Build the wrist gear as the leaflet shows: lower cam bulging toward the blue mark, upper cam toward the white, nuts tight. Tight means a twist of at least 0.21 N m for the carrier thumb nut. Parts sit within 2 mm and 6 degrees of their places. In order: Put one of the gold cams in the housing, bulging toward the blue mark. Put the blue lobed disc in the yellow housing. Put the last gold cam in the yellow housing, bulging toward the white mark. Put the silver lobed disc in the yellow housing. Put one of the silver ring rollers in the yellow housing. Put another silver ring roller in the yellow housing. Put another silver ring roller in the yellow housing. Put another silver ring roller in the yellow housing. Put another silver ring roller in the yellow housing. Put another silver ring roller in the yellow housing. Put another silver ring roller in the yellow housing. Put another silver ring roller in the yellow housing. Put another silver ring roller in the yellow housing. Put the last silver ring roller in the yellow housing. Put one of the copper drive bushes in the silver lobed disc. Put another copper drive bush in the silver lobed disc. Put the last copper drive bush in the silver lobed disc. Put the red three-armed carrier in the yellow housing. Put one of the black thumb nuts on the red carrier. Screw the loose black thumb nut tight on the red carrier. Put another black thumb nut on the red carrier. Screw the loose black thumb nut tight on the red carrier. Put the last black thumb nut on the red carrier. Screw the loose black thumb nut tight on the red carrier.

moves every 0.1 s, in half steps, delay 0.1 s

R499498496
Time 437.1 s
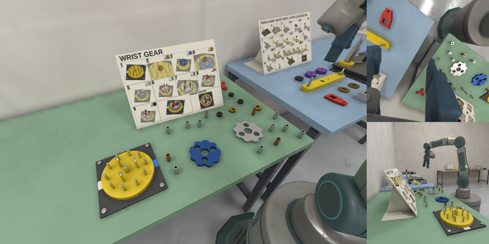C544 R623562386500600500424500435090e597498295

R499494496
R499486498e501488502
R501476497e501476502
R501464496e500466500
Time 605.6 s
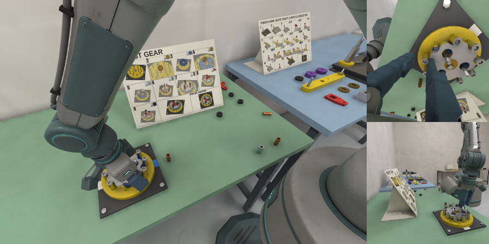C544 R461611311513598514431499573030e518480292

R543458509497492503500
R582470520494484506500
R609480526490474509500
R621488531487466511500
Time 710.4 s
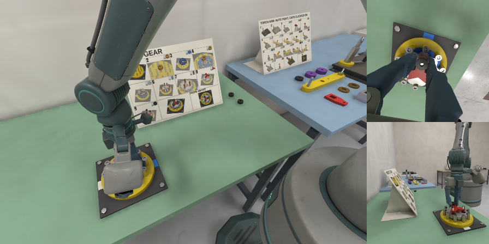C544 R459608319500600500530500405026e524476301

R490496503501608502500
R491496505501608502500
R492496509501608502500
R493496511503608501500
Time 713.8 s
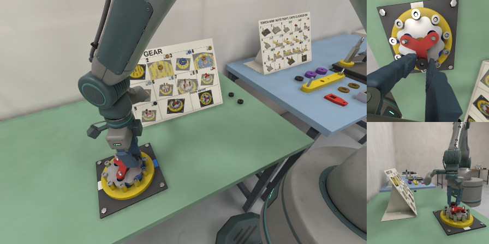C544 R458608326499600501497499600026e524478304

hold
R503496497
R504494501
R504488505
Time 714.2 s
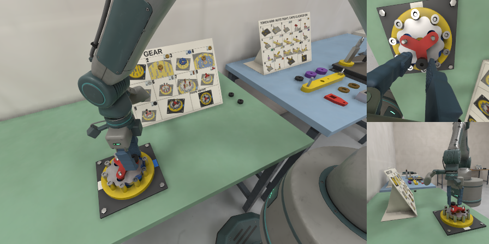C544 R458608326500600500498500600036e524478304

R504468505
R509452508500498500500
R536458526500488500500
R567476552500474500500
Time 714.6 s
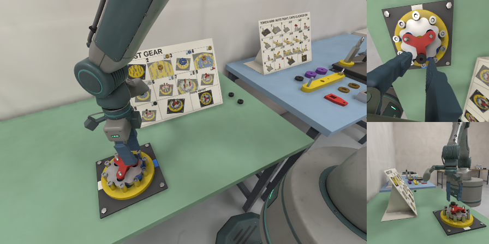C544 R459601328499600500496500600036e527475304

R587488569500462500500
R595496575500452500500
R598502576500446500500
R598506578500440500500
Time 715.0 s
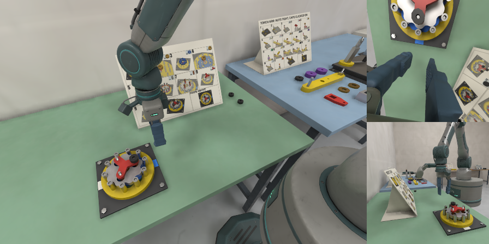C544 R478599343499600500466500594036e537469310

R598506578502436499500
R600506577502432499500
R598508578502430499500
R598510578502428499500
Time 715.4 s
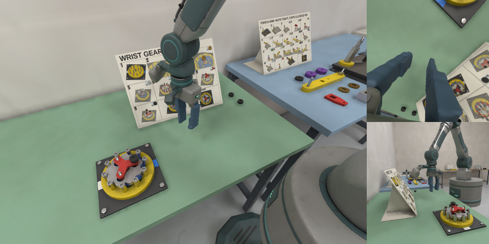C544 R500601359499600500425499566036e547466318

R598512576502426499500
R598512576502426499500
R600512575501428497500
R598514576501428497500
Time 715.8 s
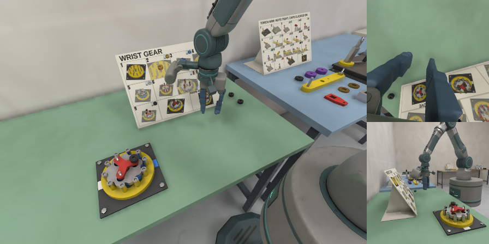C544 R521604376499600500401499516036e556466327

R596516576502432499500
R598518578502436499500
R598518576501440497500
R593520575501444497500
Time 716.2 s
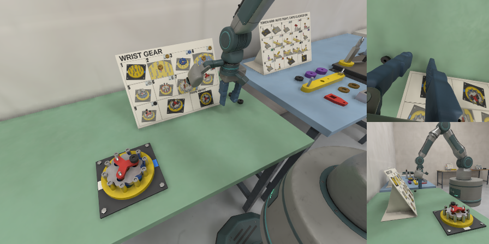C544 R542608393499600500406499466036e566468338

R585524567501454497500
R576526560501464497500
R556526543501474497500
R536524528502484499500
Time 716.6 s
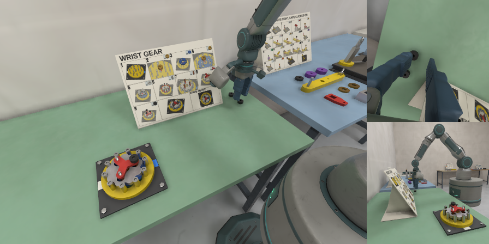C544 R560614407499600500422499438036e575474349

R517514513502492499500
hold
hold
hold
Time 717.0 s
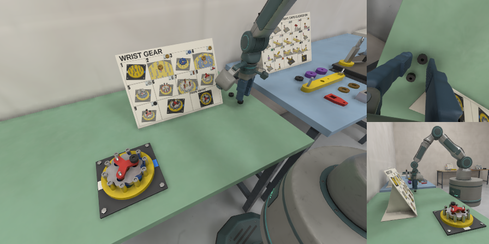C544 R564617410499600500425500434036e577477353

hold
hold
R497498497
R496498495
hold
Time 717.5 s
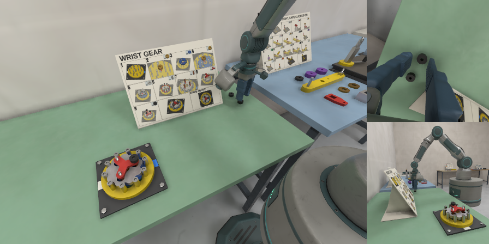C544 R563617410499600500425500434036e577477353

hold
R499496498
hold
R499508498500500500505
R499530498
R502538499
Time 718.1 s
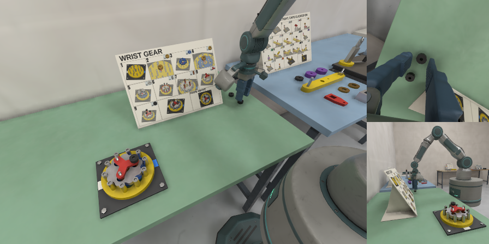C544 R563617410499600500425500434036e576478353

R504528501
R504512501502500499497
R501502497
R499498496
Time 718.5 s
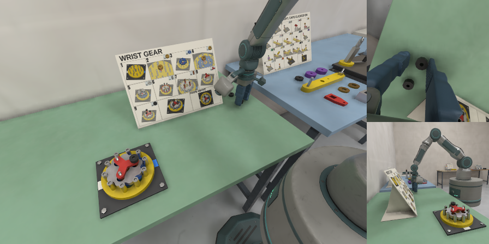C544 R564624410500600500425500434039e576482357

hold
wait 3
R499498498500500500479
hold
hold
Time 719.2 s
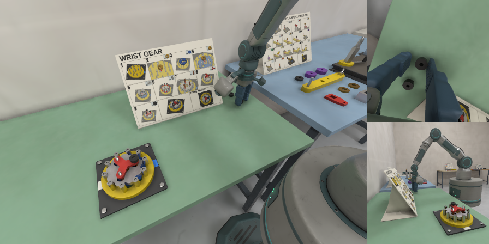C544 R564624410500600501425500434038e576482357

hold
hold
hold
R498486494500496500500
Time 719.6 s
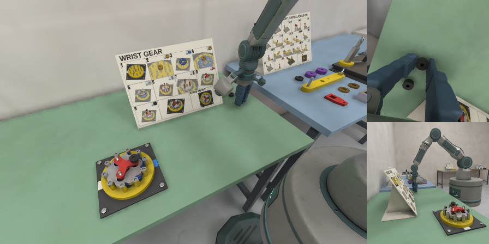C544 R564624410500600501425500434026e576482357

R495466491500492500500
R481450481500484500500
R461446464500472500500
R440448450500458500500
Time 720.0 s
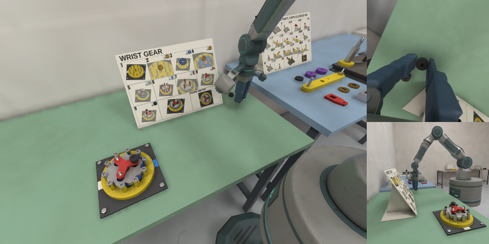C544 R561617408500600501432500427026e575478353

R425452436500446500500
R416458428498436501500
R415466424498428501500
R414472427498422501500
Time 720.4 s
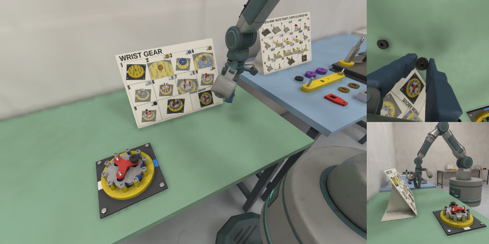C544 R544608394500600501469501405026e569469341

R414476427498418501500
R414480429498416501500
R417482432498416501500
R419484436498414501500
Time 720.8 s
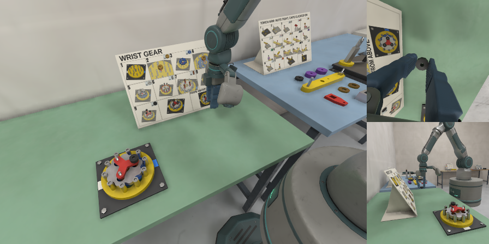C544 R525603379500600501531501405026e560465330

R419486438499414503500
R420488440499414503500
R418490442501414502500
R417492443500414500500
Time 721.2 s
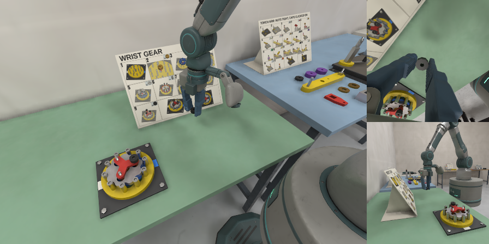C544 R507600366500600500583500444026e553464322

R414492441498414501500
R410492441498414501500
R407494439499416503500
R405496438499418503500
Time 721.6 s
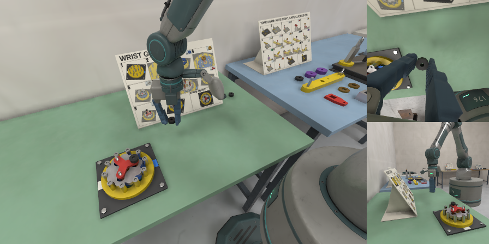C544 R487599353501600500600499506026e544467316

R403498439501420502500
R400500437501426502500
R401502435499432503500
R407504438499440503500
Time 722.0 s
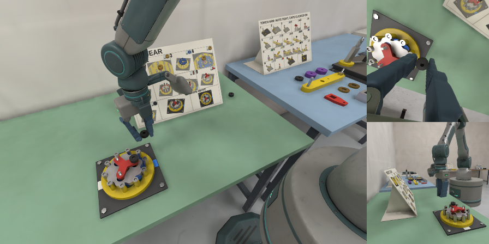C544 R465599340501600501579499561026e532472310

R417508445499452503500
R433514454499464503500
R454518467499476503500
R473514481499486503500
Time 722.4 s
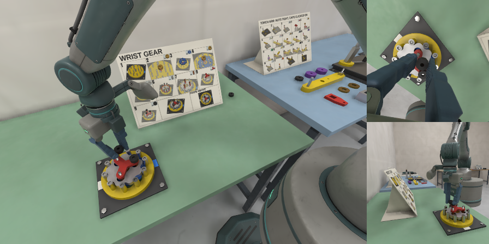C544 R448602328500600500554500584026e521480305

hold
R502500499
hold
hold
